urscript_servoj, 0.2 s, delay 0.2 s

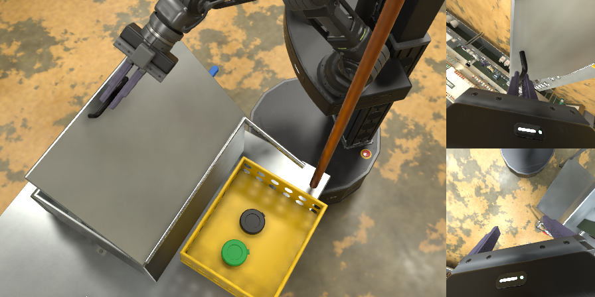R joints -18 24 -11 79 -16 81 11, 549 -199 1067, 0 0 -100, 0 100 0, 110. L joints -47 48 -102 50 41 61 31, 706 335 1353, 74 34 -57, -63 63 -44, 10. Torso joints 538. Camera 593 862 2167, -8 -41 -91, -97 23 -1
servoj([-0.3069, 0.4205, -0.1865, 1.3717, -0.2750, 1.4094, 0.1860]) # right
rq_move(0) # right
servoj([-0.8282, 0.8387, -1.7792, 0.8648, 0.7133, 1.0641, 0.5398]) # left
rq_move(232) # left
set_torso([0.538])

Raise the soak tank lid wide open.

servoj([-0.3073, 0.4200, -0.1866, 1.3728, -0.2757, 1.4083, 0.1868]) # right
servoj([-0.9150, 0.6857, -1.8973, 0.9279, 0.7056, 1.1062, 0.4038]) # left
rq_move(254) # left
